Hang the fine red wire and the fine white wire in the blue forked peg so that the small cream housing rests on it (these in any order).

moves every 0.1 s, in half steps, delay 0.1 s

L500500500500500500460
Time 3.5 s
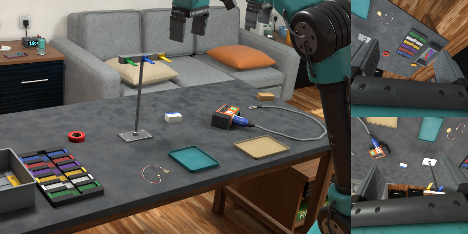C524 R579593653500600500444500417094 L519583562500600501444501417094

L498510508500502500460
L498526519500504500460
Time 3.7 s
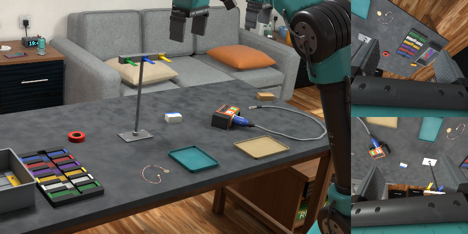C524 R579593653500600500444500417094 L519584562500600501444501417089

L495548533500506500460
L493566546502508501460
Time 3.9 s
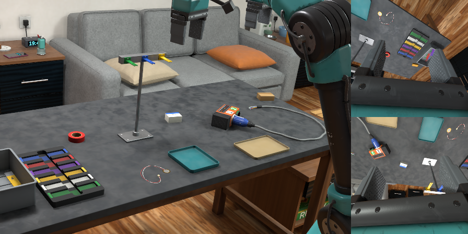C524 R579593653500600500444500417094 L518587564500600501443501418071

L492578554501510503460
L491586556501512503460
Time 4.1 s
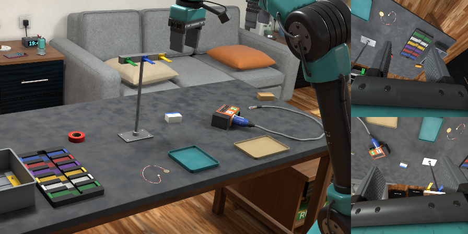C524 R579593653500600500444500417094 L518595570500600501440501420053

L490590557502512501467
L491590556502510501500
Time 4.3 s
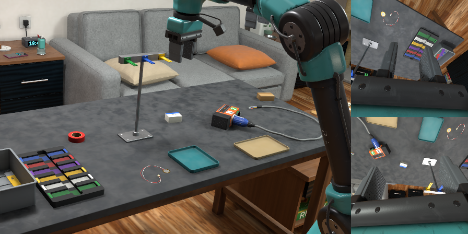C524 R579593653500600500444500417094 L516605576499600501436500423035

L492590554501512503500
L492590554503512504500
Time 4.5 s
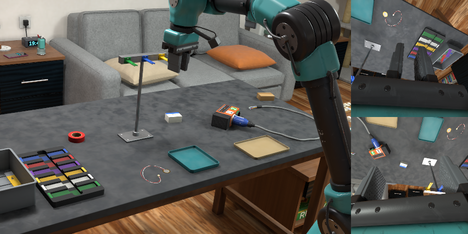C524 R579593653500600500444500417094 L515615582499600502434500425017

L491590551504512502500
L492592549502512501500
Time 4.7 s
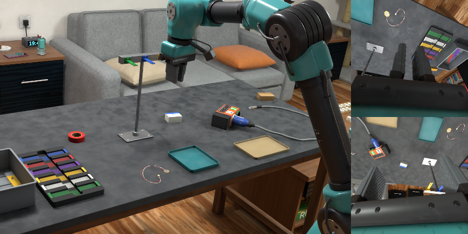C524 R579593653500600500444500417094 L514624588498600503430500428016

L492596549502512501500
L492596547502510501500
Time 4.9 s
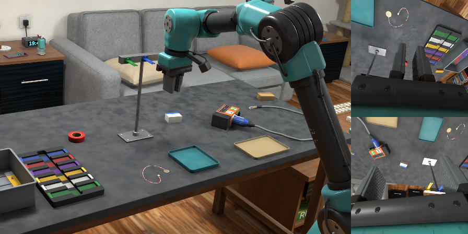C524 R579593653500600500444500417094 L513635594498600503427500432016

L492594543502510501500
L494598544501512503500
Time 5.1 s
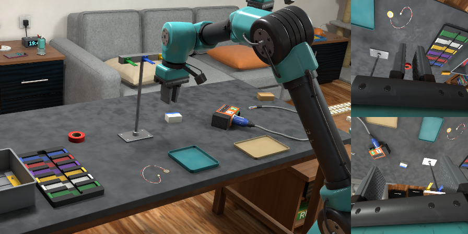C524 R579593653500600500444500417094 L513645599498600504424501435016

L494598539503512504500
L495598538504512502500
